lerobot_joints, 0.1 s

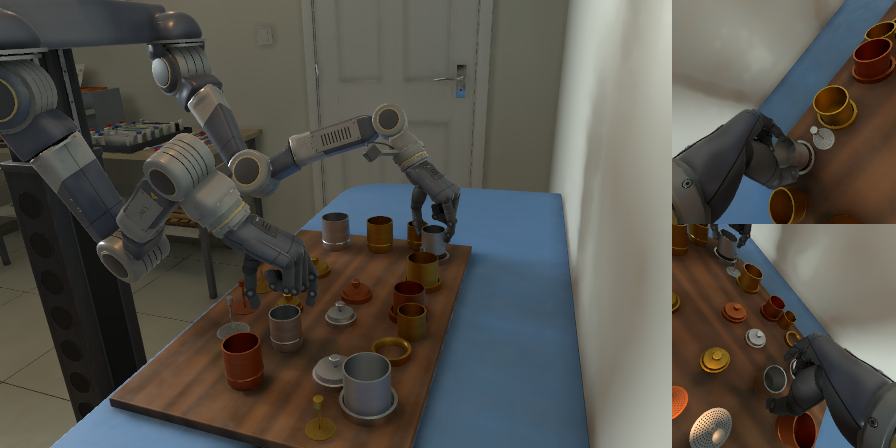R joints -27 28 43 106 3 -96 -36, 502 -194 96, 0 0 -100, 94 34 0, 44, tips 15 6 125, 15 86 125, 6 44 74, -9 40 65, -22 39 59. L joints -18 49 35 64 -6 -75 -34, 659 158 74, 0 0 -100, -94 34 0, 27, tips 15 -17 124, 15 -75 125, 6 -43 68, -10 -41 60, -22 -40 55. Torso joints 570. Base. Camera 815 -764 458, -34 87 -36, 94 35 -5
{"right_j1.pos": -27.3, "right_j2.pos": 27.8, "right_j3.pos": 42.5, "right_j4.pos": 105.6, "right_j5.pos": 2.7, "right_j6.pos": -95.9, "right_j7.pos": -35.5, "right_grip.pos": 45, "right_thumb_x.pos": 14.7, "right_thumb_y.pos": 6.3, "right_thumb_z.pos": 124.5, "right_index_x.pos": 14.8, "right_index_y.pos": 86.5, "right_index_z.pos": 125.1, "right_middle_x.pos": 6.1, "right_middle_y.pos": 43.5, "right_middle_z.pos": 73.8, "right_ring_x.pos": -9.5, "right_ring_y.pos": 40.2, "right_ring_z.pos": 65.4, "right_little_x.pos": -21.7, "right_little_y.pos": 39.0, "right_little_z.pos": 59.2, "left_j1.pos": -18.1, "left_j2.pos": 49.4, "left_j3.pos": 34.9, "left_j4.pos": 64.1, "left_j5.pos": -6.4, "left_j6.pos": -75.1, "left_j7.pos": -34.3, "left_grip.pos": 28, "left_thumb_x.pos": 14.9, "left_thumb_y.pos": -17.2, "left_thumb_z.pos": 124.5, "left_index_x.pos": 15.2, "left_index_y.pos": -74.6, "left_index_z.pos": 125.3, "left_middle_x.pos": 6.2, "left_middle_y.pos": -43.5, "left_middle_z.pos": 67.9, "left_ring_x.pos": -10.3, "left_ring_y.pos": -40.9, "left_ring_z.pos": 60.3, "left_little_x.pos": -21.6, "left_little_y.pos": -40.2, "left_little_z.pos": 54.9, "t1.pos": 570.0, "forward.pos": 0.0, "left.pos": 0.0, "turn_left.pos": 0.0}

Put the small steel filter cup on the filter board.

{"right_j1.pos": -27.3, "right_j2.pos": 27.8, "right_j3.pos": 42.5, "right_j4.pos": 105.6, "right_j5.pos": 2.7, "right_j6.pos": -95.9, "right_j7.pos": -35.5, "right_grip.pos": 45, "right_thumb_x.pos": 14.7, "right_thumb_y.pos": 6.8, "right_thumb_z.pos": 124.6, "right_index_x.pos": 14.8, "right_index_y.pos": 86.6, "right_index_z.pos": 125.1, "right_middle_x.pos": 6.1, "right_middle_y.pos": 43.5, "right_middle_z.pos": 73.8, "right_ring_x.pos": -9.5, "right_ring_y.pos": 40.1, "right_ring_z.pos": 65.4, "right_little_x.pos": -21.5, "right_little_y.pos": 38.9, "right_little_z.pos": 59.2, "left_j1.pos": -17.9, "left_j2.pos": 49.3, "left_j3.pos": 34.9, "left_j4.pos": 63.4, "left_j5.pos": -6.3, "left_j6.pos": -74.3, "left_j7.pos": -34.4, "left_grip.pos": 13, "left_thumb_x.pos": 15.0, "left_thumb_y.pos": -21.5, "left_thumb_z.pos": 123.8, "left_index_x.pos": 15.1, "left_index_y.pos": -70.7, "left_index_z.pos": 124.8, "left_middle_x.pos": 6.2, "left_middle_y.pos": -43.5, "left_middle_z.pos": 68.1, "left_ring_x.pos": -10.5, "left_ring_y.pos": -41.1, "left_ring_z.pos": 60.0, "left_little_x.pos": -21.2, "left_little_y.pos": -40.2, "left_little_z.pos": 54.9, "t1.pos": 570.0, "forward.pos": 0.0, "left.pos": 0.1, "turn_left.pos": 0.0}
